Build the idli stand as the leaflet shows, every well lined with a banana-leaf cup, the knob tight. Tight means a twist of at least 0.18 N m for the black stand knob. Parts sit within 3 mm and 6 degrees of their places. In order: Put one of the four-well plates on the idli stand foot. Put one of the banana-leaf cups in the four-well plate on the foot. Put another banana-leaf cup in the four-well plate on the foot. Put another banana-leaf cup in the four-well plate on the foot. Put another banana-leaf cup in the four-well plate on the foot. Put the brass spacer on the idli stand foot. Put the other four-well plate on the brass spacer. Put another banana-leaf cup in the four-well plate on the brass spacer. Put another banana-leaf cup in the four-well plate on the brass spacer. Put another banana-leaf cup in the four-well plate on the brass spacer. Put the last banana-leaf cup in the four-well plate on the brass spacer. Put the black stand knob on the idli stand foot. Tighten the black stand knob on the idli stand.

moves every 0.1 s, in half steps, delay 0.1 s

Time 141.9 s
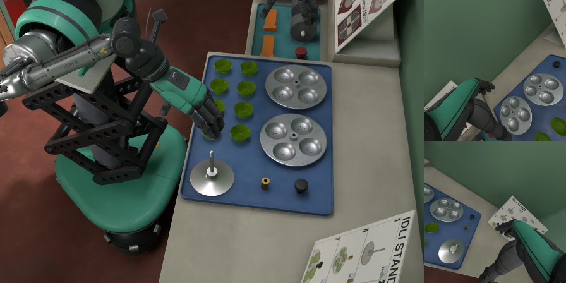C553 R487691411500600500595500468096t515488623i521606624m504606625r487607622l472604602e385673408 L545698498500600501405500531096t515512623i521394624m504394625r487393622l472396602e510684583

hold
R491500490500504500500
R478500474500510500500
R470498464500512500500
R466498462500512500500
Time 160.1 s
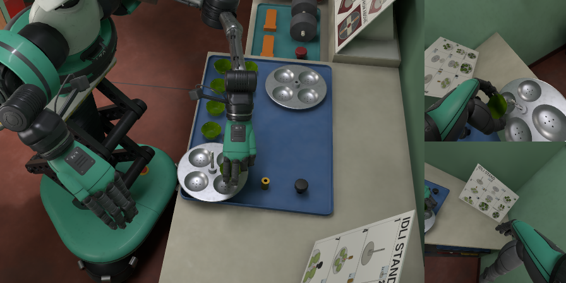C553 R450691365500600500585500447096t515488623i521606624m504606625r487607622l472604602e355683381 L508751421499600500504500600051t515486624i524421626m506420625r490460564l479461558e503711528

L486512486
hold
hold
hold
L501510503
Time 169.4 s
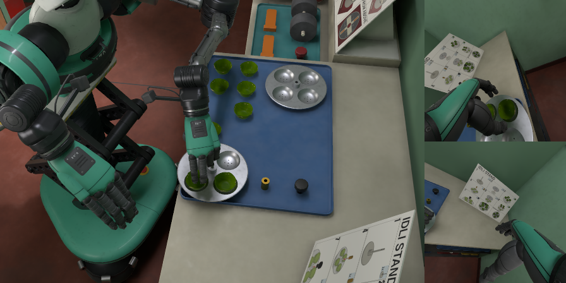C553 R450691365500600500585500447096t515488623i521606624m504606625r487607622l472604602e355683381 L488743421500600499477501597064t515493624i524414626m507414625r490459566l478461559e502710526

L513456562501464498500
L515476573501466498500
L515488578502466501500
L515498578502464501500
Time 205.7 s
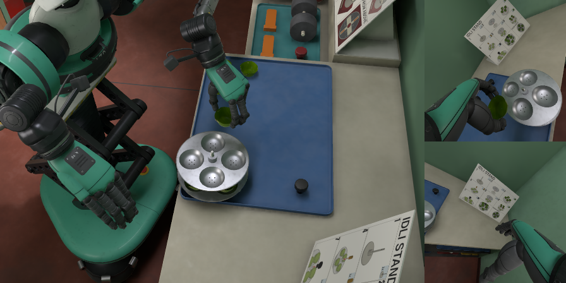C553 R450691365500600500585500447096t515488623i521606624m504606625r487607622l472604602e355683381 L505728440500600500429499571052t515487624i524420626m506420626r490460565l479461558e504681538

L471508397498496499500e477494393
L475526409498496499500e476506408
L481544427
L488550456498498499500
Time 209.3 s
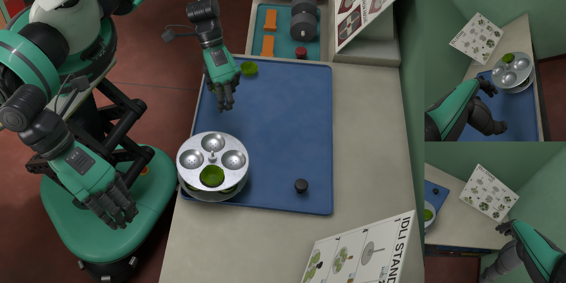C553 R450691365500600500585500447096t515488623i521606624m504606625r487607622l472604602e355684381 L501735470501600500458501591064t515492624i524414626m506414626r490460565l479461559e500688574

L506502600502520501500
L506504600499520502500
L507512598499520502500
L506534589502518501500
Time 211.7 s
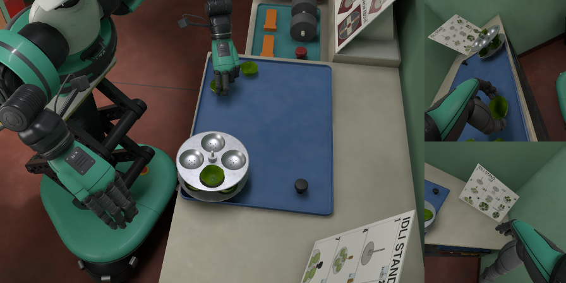C553 R450691365500600500585500447096t515488623i521606624m504606625r487607622l472604602e355683381 L503763505499600500482500598051t515488625i524421626m506421626r490460565l479461559e473699607

L499482502l500500499
L497460501i500501500m500502500
L499438497t500499500
L499420491
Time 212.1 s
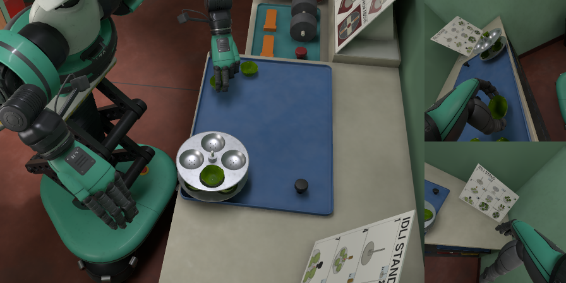C553 R450691365500600500585500447096t515488623i521606624m504606625r487607622l472604602e355683381 L502755505500600500482500598052t515487625i524420626m506421625r490460565l478461558e472698608

L492414473500502500500m500501500
L486420451t500498500
L481442425500504500500e569476444
L480468407e579470425
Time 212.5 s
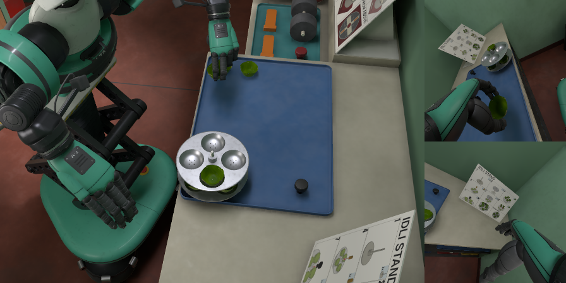C553 R450691365500600500585500447096t515488623i521606624m504606625r487607622l472604602e355683381 L500738495500600500483500599052t515487625i524420626m506421625r490460565l478461558e481695601

L478486398500502500500
L476496397500502500500
L476500397
L476500397498504499500e553482394
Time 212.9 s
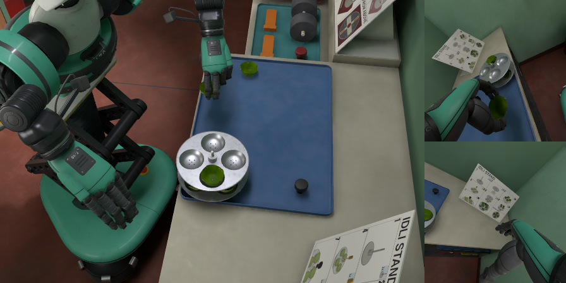C553 R450691365500600500585500447096t515488623i521606624m504606625r487607622l472604602e355683381 L495737472500600501485499599052t515487625i524420626m506421625r490460565l478461558e497690581

L477500395e543482392
L477500395498502499500e533486390
L475500394498502499500e524490391
L476502397498502499500e514492393
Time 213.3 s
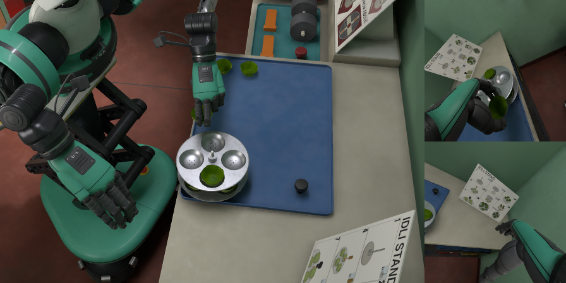C553 R450691365500600500585500447096t515488623i521606624m504606625r487607622l472604602e355683381 L490736449500600501487499599052t515487625i524420626m506421625r490460565l478461558e505686556

L478504402498502499500
L480506412498502499500
L485514433
L491518455497502501500
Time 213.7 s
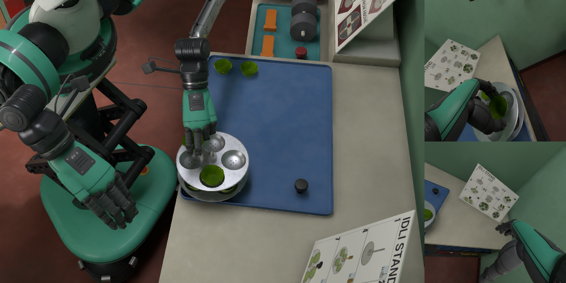C553 R450691365500600500585500447096t515488623i521606624m504606625r487607622l472604602e355683381 L485738431500600501489499599052t515487625i524420626m506421625r490460565l478461558e505686537

L497512477
L499504493498500499500
hold
hold
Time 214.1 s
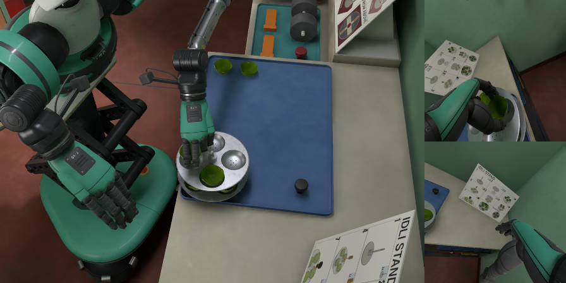C553 R450691365500600500585500447096t515488623i521606624m504606625r487607622l472604602e355683381 L485740427500600500489500599052t515487625i524420626m506421625r490460565l478461558e504688534

L501512503
L500524504
L500524504
L501516503t500499500
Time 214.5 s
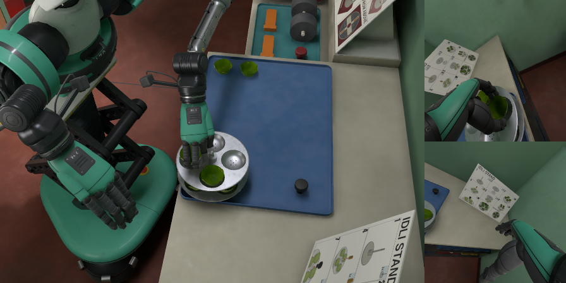C553 R450691365500600500585500447096t515488623i521606624m504606625r487607622l472604602e355683381 L485743428500600500490500599052t515487625i524420626m506421625r490460565l478461558e505689534

L500510500
Lt500501500i500499500m500499500
Lt500502500i500498500m500498500
L500500500t500502500i500497500m500497500
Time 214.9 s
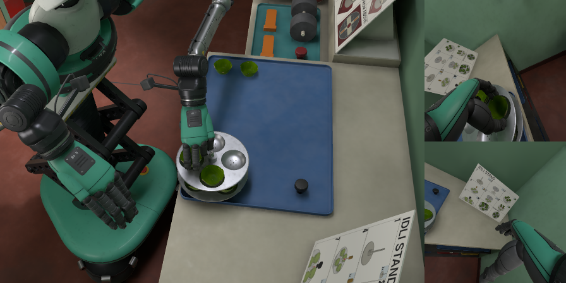C553 R450691365500600500585500447096t515488623i521606624m504606625r487607622l472604602e355683381 L485745428500600500489500599054t515488625i524419626m506420625r490460565l478461558e505690534

Lt500503500i500497500m500497500
Lt500503500i500496500m500496500r500500501l500500501
hold
L500496500m500498500
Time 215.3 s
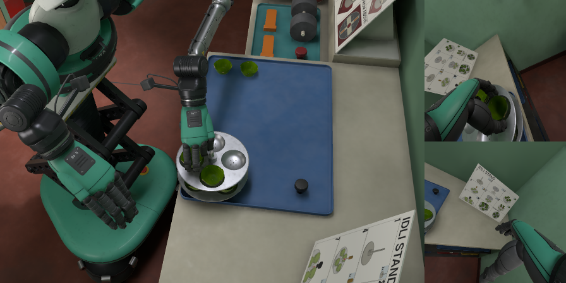C553 R450691365500600500585500447096t515488623i521606624m504606625r487607622l472604602e355683381 L485745428500600500489500599060t515491625i524416626m506416625r490460565l478461559e505690534

L500480500m500499500e499484502
L500464504500498500500t500501500i500499500m500499500
L506452518500494500500m500499500
L514448534500488500500r500500501
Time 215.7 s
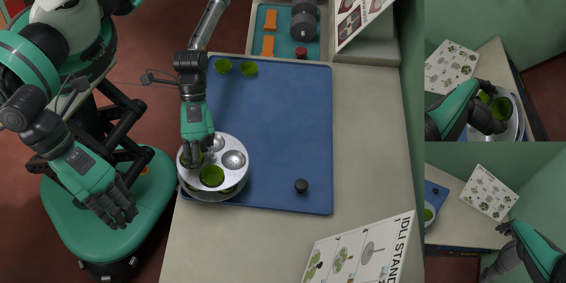C553 R450691365500600500585500447096t515488623i521606624m504606625r487607622l472604602e355683381 L486738429500600500487500599063t515492625i524414626m506414625r490460565l478461559e505686536

L524460562500482500500
L534476584500480500500e500486584
L541488595502480501500e495490595
L542496598502478501500
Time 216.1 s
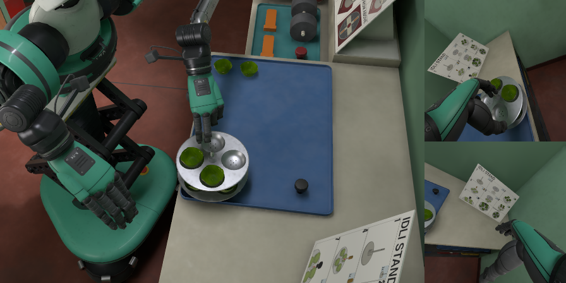C553 R450691365500600500585500447096t515488623i521606624m504606625r487607622l472604602e355683381 L493732446500600499473501596063t515492625i524414626m506414625r490460566l478461559e505683553

L542502598502478501500
L542500596502478501500
L542500598502478501500
L542500598502480501500e461510594
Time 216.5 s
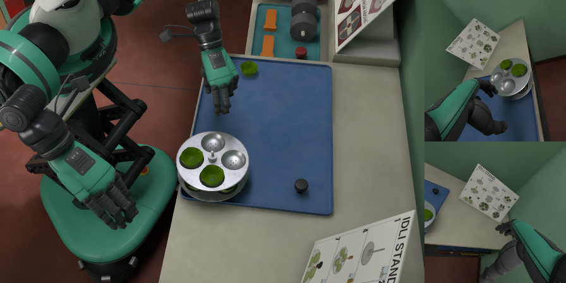C553 R450691365500600500585500447096t515488623i521606624m504606625r487607622l472604602e355684381 L500732464500600499459500591063t515492625i524414626m506414625r490460566l478461559e501685569

L542500598500480500500e452508588
L542500598500478500500
L542500596502478501500
L542500596502478501500
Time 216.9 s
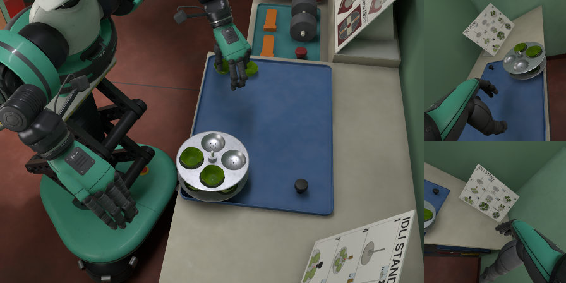C553 R450691365500600500585500447096t515488623i521606624m504606625r487607622l472604602e355684381 L509732486500600499445501583063t515492625i524414626m506414625r490460566l478461559e491689589

L542500598502478501500
L540502597502480501500
L541506595502480501500
L540516590501478498500
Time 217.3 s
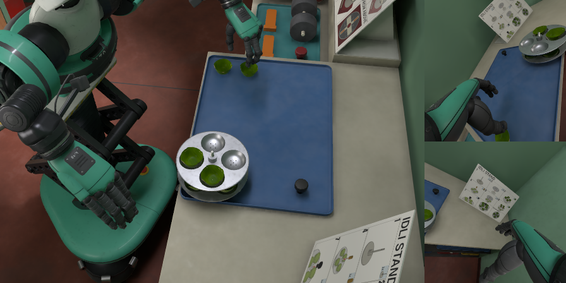C553 R450691365500600500585500447096t515488623i521606624m504606625r487607622l472604602e355684381 L518732507500600499432500574063t515492625i524414626m506414625r490460566l478461559e477694604

L536540580501478498500
L530564564502480501500
L519580538502488501500
L508582516
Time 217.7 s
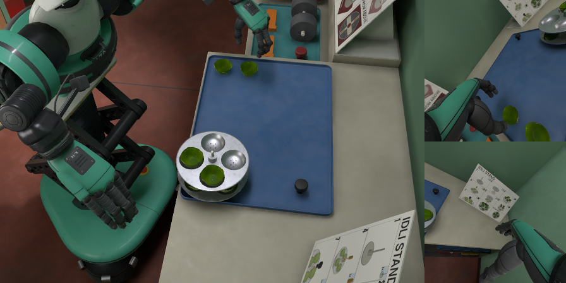C553 R450691365500600500585500447096t515488623i521606624m504606625r487607622l472604602e355684381 L525743523500600500422500562063t515492625i524414626m506414625r490460566l478461559e465698612

L502568505
L499548502
L498524499
hold
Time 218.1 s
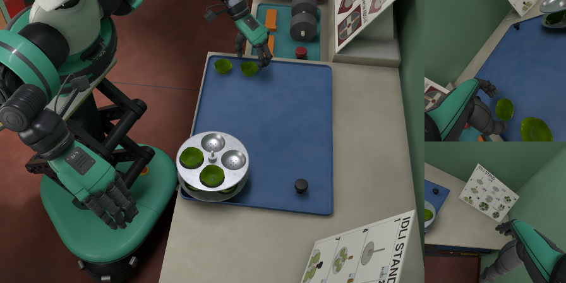C553 R450691365500600500585500447096t515488623i521606624m504606625r487607622l472604602e355683381 L526757524500600500422500562063t515492625i524414626m506414625r490460566l478461559e464698612

L500500500
hold
L500502500
L498512499
L497524497
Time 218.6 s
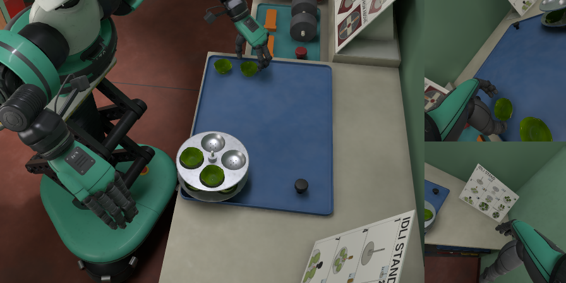C553 R450691365500600500585500447096t515488623i521606624m504606625r487607622l472604602e355683381 L526758524500600500422500562063t515492625i524414626m506414625r490460566l478461559e464698612

L497526497
L498522499t500498500i500502500m500503500
L500512500t500492500i500508500m500505500
L500504500t500496500i500504500m500505500
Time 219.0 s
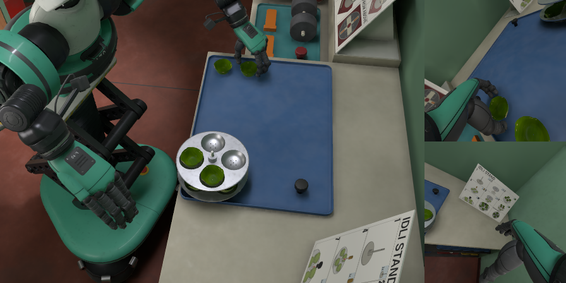C553 R450691365500600500585500447096t515488623i521606624m504606625r487607622l472604602e355683381 L525762524500600500422500562058t515490625i524417626m506417625r490460566l478461559e465699612

Lt500496500i500505500m500505500
Lt500497500i500504500m500505500
hold
L500500500500498500500t500499500i499500500m500499500r500500499l501500500
